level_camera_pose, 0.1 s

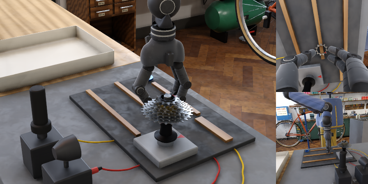R 65 567 1009, 1 100 0, 94 -1 35, 39, tips 0 -32 176, 15 29 178, -15 30 178. Camera 630, 0 47 88, 100 -1 0
R516642502501600500594499535039t500500500i500500500m500500500

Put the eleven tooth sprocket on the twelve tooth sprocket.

R516643502501600500594499535037t500502500i500498500m500498500
